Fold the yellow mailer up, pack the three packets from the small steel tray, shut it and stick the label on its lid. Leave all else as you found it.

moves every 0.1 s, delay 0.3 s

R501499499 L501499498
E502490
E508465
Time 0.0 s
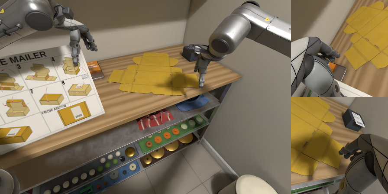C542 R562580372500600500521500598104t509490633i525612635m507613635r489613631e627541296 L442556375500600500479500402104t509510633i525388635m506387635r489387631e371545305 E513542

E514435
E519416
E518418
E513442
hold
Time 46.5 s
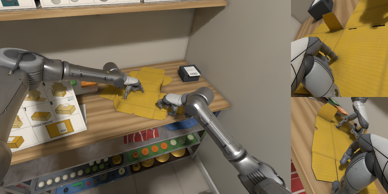C544 R530639365484598512422480559024t515523622i517579623m506547581r489543571e601628278 L485643402501600501416502446076t508513632i516389634m506453580r490457572e410553332 E505544

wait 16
R500502500
R499507500
R498513500
R498513501
R498510501
R495505501 Li502513503
R493502502
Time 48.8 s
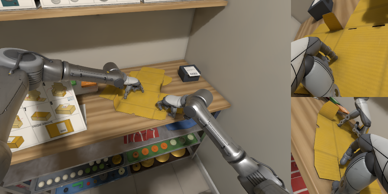C544 R530643365484598512422480559024t515523622i517579623m506547581r489543571e601629277 L485643402501600501416502446076t508513632i516389634m506453580r490457572e410553332 E505544

R491502503
R491502503
hold
R496502500500500500500
R497497500t501504501
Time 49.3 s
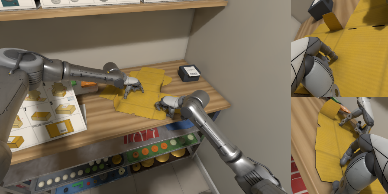C544 R527644366484598512422480559025t515522622i517579623m506547581r489543571e599629277 L485643402501600501416502446076t508513632i516389635m506453580r490457572e410553332 E505544

R496491500
R495485501t501506500
R492482502t501507499
R487480503t501508499
R483479504t502510498
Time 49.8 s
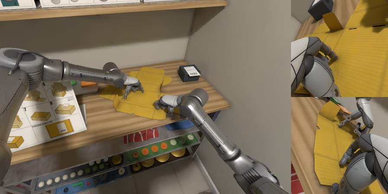C544 R526642367485598512422480559028t514518623i517579623m506547581r489543571e598629279 L485643402501600501416502446076t508513632i517389635m506453580r490457572e410553332 E505544

R480481505t502512498
R481485505t503514498
R494491502t503515498
R510499497t503515498
R523512494t502509499
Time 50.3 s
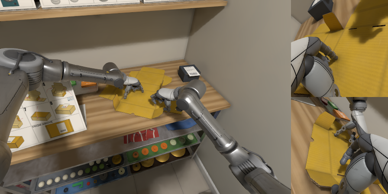C544 R520631368485598512422481559030t514516622i517579623m506547581r489543571e595625286 L485643402501600502416502446076t508513632i516390635m506453580r490457572e409553332 E505544

R527523493t499497501
R521532494t499492502
R513535497 Li501512503
R505523498t499496501e498508489
hold
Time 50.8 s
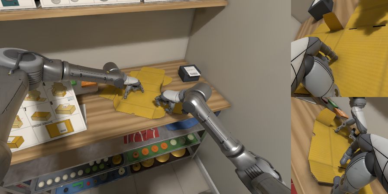C544 R528636366484598512422480559017t516529621i517579623m506547581r489543571e599626282 L485643402501600501416502446076t508513632i517390635m506453580r490457572e410553332 E505544

Rt500499500
R500500501
hold
hold
hold
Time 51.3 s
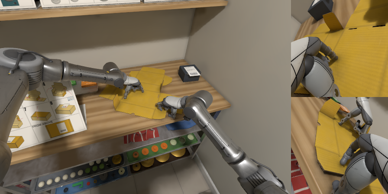C544 R530643365484598512422480559023t515523622i517579623m506547581r489543571e601629276 L485642402501600501416502446076t508513632i517390635m506453580r490457572e410553332 E505544

Li501512503
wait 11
R491501502 L498515496e505506502
R483500504 L498516496
R480495505 L498517496
R480489506 L498518496
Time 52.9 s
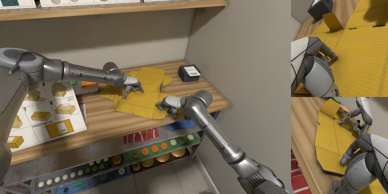C544 R530644365484598512422480559023t515523622i517579623m506547581r489543571e600629276 L485642402501600501416502446075t508513632i516390635m506453580r490457572e410553332 E505544

R480481506
R478474507
R474476508
R469482510
R466491510501500501500 Li501511502
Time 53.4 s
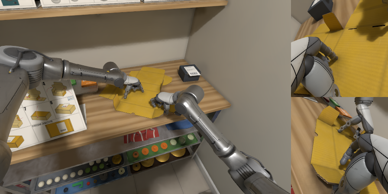C544 R520637368484598512422480559024t515523622i517579623m506547581r489543571e594628283 L485642403501600502416502446076t508514631i516390635m506453580r490457572e411551332 E505544

R465500510502500503500
R469511509503501503500
R473519508503501503500e484503498 Li501512503
R481525506502500503500e496501497
R489523503502500501500e500501497
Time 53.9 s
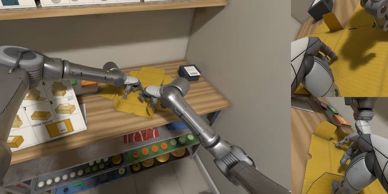C544 R503632373482597513422478559025t515522622i517579623m506547581r489543571e583625291 L485642403501600502416502446076t508514631i516390635m506453580r490457572e411551332 E505544

R498507498502501494500
R505488494502501487500t500501500
R512480490502501484500
R518482487502502483500
R523486485502502485500
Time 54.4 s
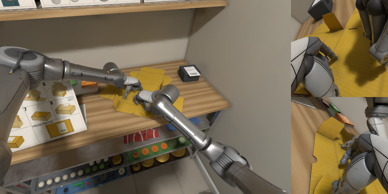C544 R497640374486597517422478559023t515523622i517579623m506547581r489543571e579626291 L485643402501600502416502447076t508514631i516390635m506453580r490457572e411552332 E505544

R525492484501501489500 Li502512503
R527496483500500491500
R525499484500500493500t500499500
R516500490
R507501497
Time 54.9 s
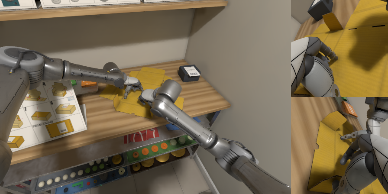C544 R508632367510597521420495560023t515523622i517579623m506547581r489543571e585622295 L486643403501600502416502446076t508514631i516390635m506453580r490457572e411552332 E505544

hold
Rt500502500i500498500
Rt501505500i501495500
hold
Rt501505500i501495500
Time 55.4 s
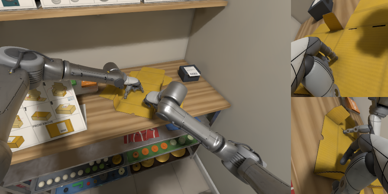C544 R514632363515597522420499560024t515523622i517578623m506547581r489543571e590622293 L485643403501600502416502446076t508514631i516390635m506453580r490457572e411552332 E505544

Rt501505500i500495500
Rt501505500i500495500
Rt501505500i500495500 Li502511503
Rt501505500i501495500
Rt501505500i501495500 Li502511502
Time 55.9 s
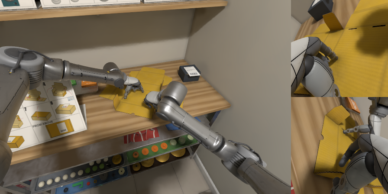C544 R514632363515597521420499560013t516530622i518571624m507547581r489543571e590622293 L485643403501600502416502446076t508514631i516390635m506453580r490457572e411552332 E505544

Rt501505500i501495500 Li501510502
Rt501505500i500495500 Li501509502
Rt501505500i500495500 Li501507502
Rt501505500i500495500 Li501506501
Rt501505500i501495500 Li501505501
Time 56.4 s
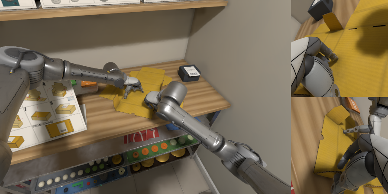C544 R514632363515597521420499560002t518538622i519564624m507547581r489543571e590622293 L486643403501600502416502446075t508514631i516392636m506453580r490457572e411552332 E505544

Rt500502500i500495500 Li502505501
Rt500503499i500496498m500500499 Li502504501
Rt501509496i502491494m500500497r500500497 Li502503501
Rt502515493i503486491m500500496 Li502502501
Rt502516493i503486491r500500497
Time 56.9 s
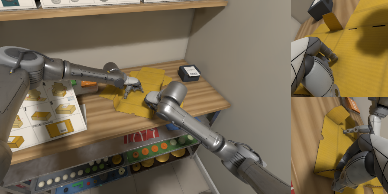C544 R514632363515597521420499560000t518542623i519559625m507547581r489543571e590622293 L486643403501600502416502446075t508514631i516392635m506453580r490457572e411552332 E505544

Rt501515493i502485491m500500497r500500497 Li501501501
R500498503t501515493m500500497r500500497
R501494511t501515494m500500497r500500497 Li501501501
R502491519t501514494i500485491m500500497r500501497
R504491523 L498518496
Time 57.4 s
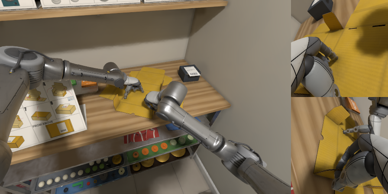C544 R514632363515597522420499560000t519544622i522559624m507547576r489543567e590622293 L485643402501600501416501446075t508513632i517390635m506453580r490457572e411552332 E505544

R507494525t502514494m500500497r500501497 Li501502501
R508498526500501500500 Li501502501
R508501526t502516493m500500497r500501498
R508505526
R508508525t503516493i503486492m500501498r500502499
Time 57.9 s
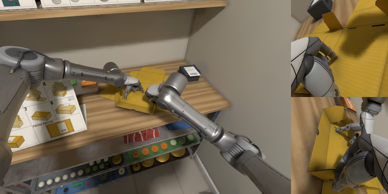C544 R516628373515597521420499560000t518543622i520558624m507547571r489545562e589617298 L485643403500600501416501446075t508512632i516388634m506453580r490457572e411552333 E505544

R507512523 Li502501500
R507515522
R506518520
R504516516t502510497i502492496
R502508509t500502499i500499499 Li502499500
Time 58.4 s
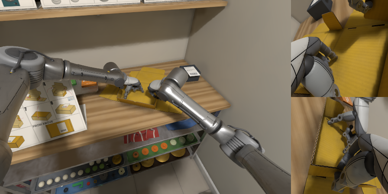C544 R519631384515597521420499560000t518542622i519558624m507548568r489547560e588613302 L485643403500600501416501446075t508513632i516389635m506453580r490457572e411552333 E505544

R500499504t500499500i500501500
R500495502
R502488501 Li502499500
R505473500499500501500t500499500i500502500m500500502r500499502
R515466499498500505500t499495500i499506500r500498505 Li501499500
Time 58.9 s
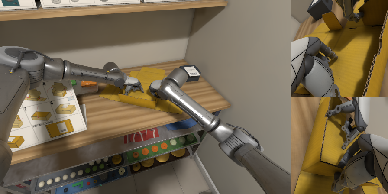C544 R520634389515597521420499560000t518541622i519558623m507548568r489547560e588613303 L485643403500600501416501446076t508513632i517389635m506453580r490457572e411552332 E505544

R533475498497499512500t499492500i499509500m500499507r500499506 Li501499500
R548491497495499516500t498490500i498511500m500499505r500499506
R553500496495499517500t498489500i498511500m500497506r500499505
R548505496496499514500t498488500i498511500m500500506r500498504e528507477
R539512496497499510500t499493500i499507500 Li501499500
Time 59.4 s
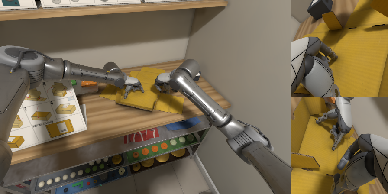C544 R529622388504598518420492560005t517535622i519566623m507547573r489545566e594609303 L485643402500600501416501446076t509512632i517388634m506453580r490457572e412552332 E505544

R530520496497499506500
R525526495498500503500r500500501
R521529495
R520529495
R516525496
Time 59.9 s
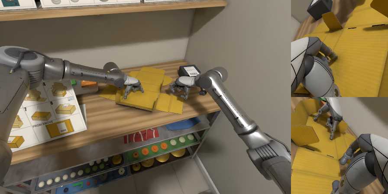C544 R549628386485598512422480559023t515523622i517578624m507547580r489543571e608613292 L485643402500600501416501446076t508512632i516388634m506453580r490457572e411552332 E505544

R509514498
hold
hold
hold
hold
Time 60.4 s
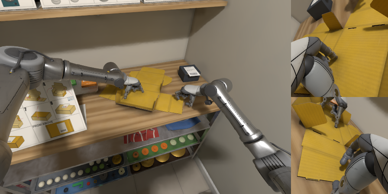C544 R557639384484598512422480560023t515523622i517579624m507547580r489543571e612616285 L485643402500600501416501446076t508512632i516388634m506453580r490457572e411552332 E505544

R499508501
R498514501
R497515501
R497511501 Li501498500
R496506502
R494502503
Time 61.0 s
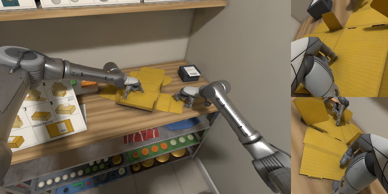C544 R556642384484598512422480560023t515523622i517579624m507547580r489543571e611617285 L485643402500600501416501446076t508512632i516388634m506453580r490457572e411552332 E505544

R491502503
R491502503
R494502502t500499501
R496501501t500501501
R497497501
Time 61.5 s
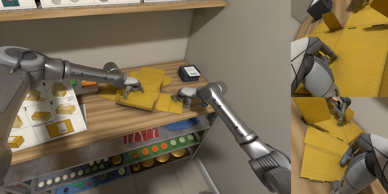C544 R554644385485598512422481560024t515522622i517579624m507547580r489543571e609618285 L485643402500600501416501447076t508512632i516387634m506453580r490457572e411552333 E505544

R497491501t500503501 Li502500500
R496485501t501504500
R495480501t501505499
R493477502t501506499 Li502501500
R490474503t501507498 Li502503501
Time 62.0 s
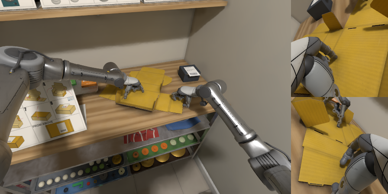C544 R553642385485598512422481560027t514519623i517579624m507547580r489543571e609618286 L485643402500600501416501446076t508512632i516387634m506453580r490457572e411552332 E505544

R486473504t501508498 Li501505502
R483473506t502508498 Li501507502
R481474506t501508499 Li502508503
R480475507t501503500 Li502510503
R479477507t500498501 Li502511503
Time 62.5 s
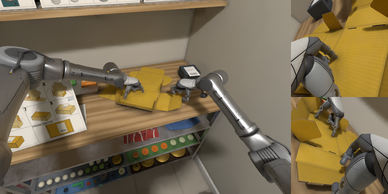C544 R549629386485598512422480560026t515520622i517579624m507547580r489543571e609614291 L485643403500600501416501446076t508513632i516388634m506453580r490457572e411552332 E505544

R478480507t499496501 Li502512503
R476483507e483494516 Li501513503
R474486508
R473489508
R473491508 Li502513503
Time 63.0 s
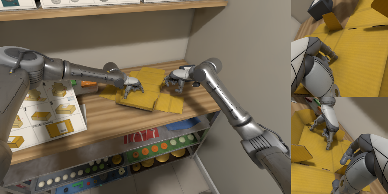C544 R538617389484598512422480560022t515524622i517579624m507547580r489543571e604609299 L485643402501600501416502446076t508514631i517389634m506453580r490457572e411552332 E505544

R473495508
R472498509
R472500509
R476498508
R493480502
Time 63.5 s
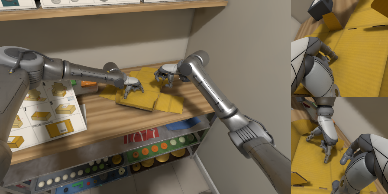C544 R524612392484598512422481560023t515523622i517579624m507547580r489543571e594605306 L485643402501600502416502446077t508514631i516389634m506453580r490457572e411552332 E505544

R511464500t500502500i500498500
R519472515501500499500t501505500i501495500 Li501513503
R517492534501499498500t501505500
R514510541502497493500t500502500i500498500
R512519538503496488500t500505499i500496499r500500499
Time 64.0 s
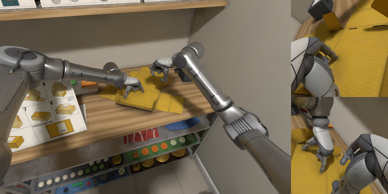C544 R520602395485598512422480560022t515524622i517577624m507547580r489543571e590601311 L485643402501600502416502446077t508514631i517389634m506453580r490457572e411552332 E505544

R512524534504496486500t500502500i500499500r500501500
R511526532505495485500t500503499i500497499r500500499
R509527527504496487500t500499500i500500501r500500501
R507529520503497491500t500499500
R505531512502498495500
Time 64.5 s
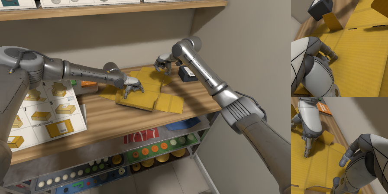C544 R528609414500599516416492554014t516530622i518572623m507547580r489544571e586588319 L485643402501600502416502446077t508514631i516389634m506453580r490457572e411552332 E505544

R503529507
R501519503
hold
hold
hold
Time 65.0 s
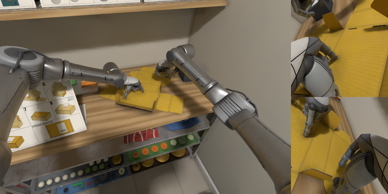C544 R531623422510598519414499550014t516529622i518573624m507547580r489544572e579586321 L485643402501600502416502446077t508514631i516389634m506453580r490457572e411552332 E505544

hold
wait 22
R506489493499501502500t500497500i500502499
R513480484499502505500t499494500i499506499
R522486471498503507500t499494500
R528499462498502507500
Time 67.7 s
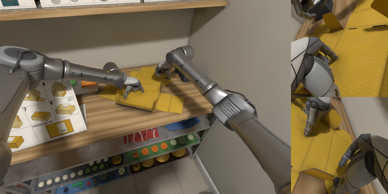C544 R531624421510598520414499550014t516529622i518573624m507547580r489544572e578587321 L486643402501600501416502446077t508514631i516389634m506453580r490457572e411552332 E505544

R531506457498502507500
R531507456497502506500
R531507456497502506500
R530508457497502507500 Li502513503
R526512464497502507500
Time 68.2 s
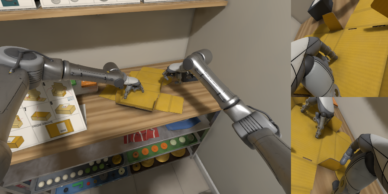C544 R543620404500598518416490554024t515523622i517578623m507547580r489544572e597597310 L485643402501600502416502446077t508514631i516389634m506453580r490457572e410552332 E505544

R520517472497502506500
R513523482497502505500
R507529490497501504500
R503532497498501504500
R501531500499501504500e492515490
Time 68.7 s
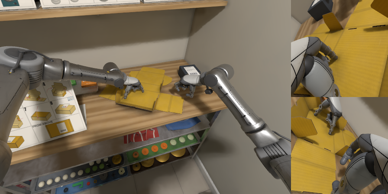C544 R556626385490598515420483558024t515523622i517578623m507547580r489544572e613609292 L485643402501600502416502446077t508514631i516389634m506453580r490457572e410552332 E505544

R500520501
R499508501
hold
hold
hold
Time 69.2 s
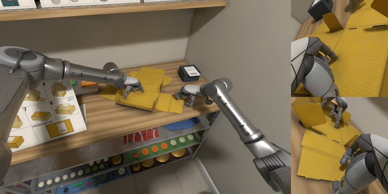C544 R557639384484598513422480559024t515523622i517578623m507547580r489544572e612616285 L485643402501600502416502446077t508514631i516389634m506453580r490457572e410552332 E505544

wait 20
R499507500
R498513500
R497515500499501500500
R497511501
R495506502500500500500
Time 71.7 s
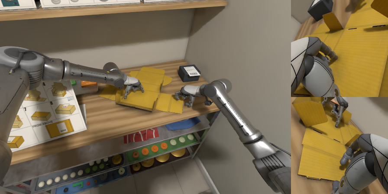C544 R557641384484598513422480559024t515523622i517578623m507547580r489544572e612617285 L485643403501600502416502446077t508514631i516389634m506453580r490457572e411552332 E505544

R493502502
R491502503
R491502503
R494502502t500500501
hold
